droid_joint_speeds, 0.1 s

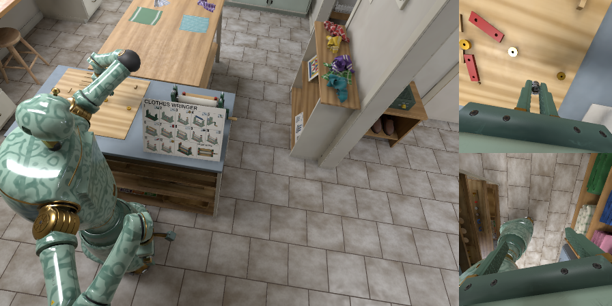R joints 123 76 -92 128 158 -132 103, 341 -331 273, 1 0 -100, 0 -100 0, 110. L joints 123 26 98 121 -82 -72 -49, 121 583 128, 0 0 -100, 96 -30 0, 15. Torso joints 334. Base. Camera 489 -577 1219, 17 52 -84, 98 -19 9

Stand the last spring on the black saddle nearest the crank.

[0.00, 0.02, 0.00, 0.01, 0.00, -0.01, -0.01, 0.00, 0.01, 0.00, -0.01, 0.02, 0.01, 0.00, -0.02, 1.00, 0.000, 0.132, -0.053, 0.12]
